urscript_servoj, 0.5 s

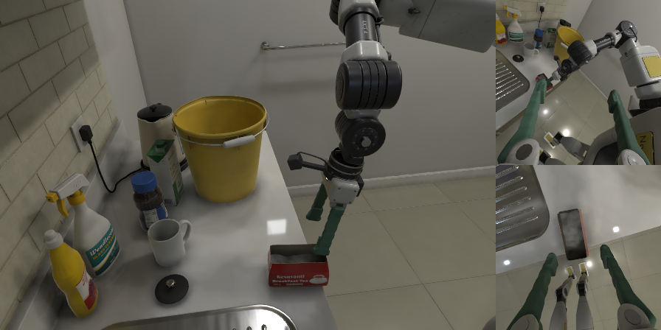R joints 115 32 -116 115 -66 -12 -1, 491 -225 141, 21 -1 -98, -14 -99 -2, 88. L joints 115 36 -48 141 -66 5 -17, 341 -3 553, 26 -82 -52, -80 -48 36, 124. Torso joints 565. Camera 684 250 647, -8 -83 -55, -99 12 -4
servoj([2.0044, 0.5566, -2.0311, 2.0125, -1.1596, -0.2026, -0.0121]) # right
rq_move(75) # right
servoj([2.0118, 0.6364, -0.8459, 2.4577, -1.1546, 0.0865, -0.2992]) # left
rq_move(0) # left
set_torso([0.565])

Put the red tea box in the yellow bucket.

servoj([1.9595, 0.5386, -2.0379, 1.9842, -1.1334, -0.2308, -0.0370]) # right
servoj([2.0093, 0.6374, -0.8458, 2.4571, -1.1533, 0.0862, -0.3019]) # left
